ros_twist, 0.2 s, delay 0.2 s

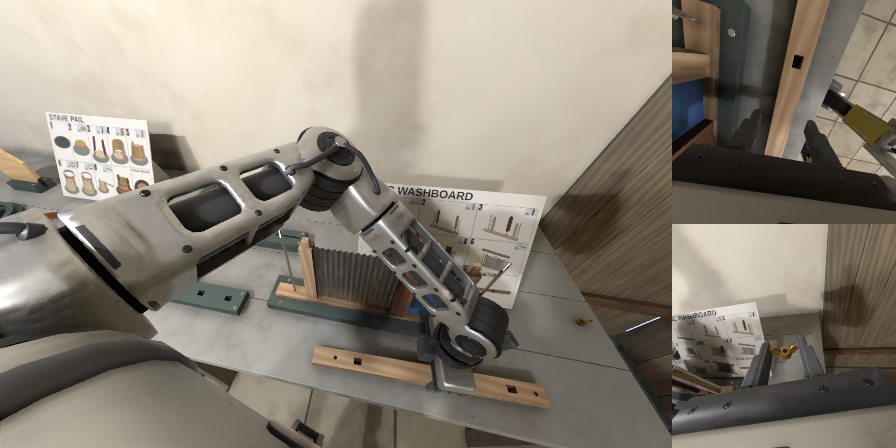R 496 -431 332, 82 39 -41, 43 -90 0, 35. L 298 -89 71, 0 0 -100, -97 -26 0, 60. Base. Head 24 45. Camera 115 33 583, 65 29 -70, 41 -91 0

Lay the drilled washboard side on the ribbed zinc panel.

right_twist: {linear: {x: 0.000, y: 0.000, z: 0.000}, angular: {x: 0.00, y: 0.00, z: 0.00}}
right_gripper: {position: 0.025}
left_twist: {linear: {x: -0.001, y: -0.001, z: -0.092}, angular: {x: 0.00, y: 0.00, z: 0.00}}
left_gripper: {position: 0.060}
cmd_vel: {linear: {x: 0.000, y: 0.000}, angular: {z: 0.00}}
head: {pan: 0.00, tilt: 0.00}
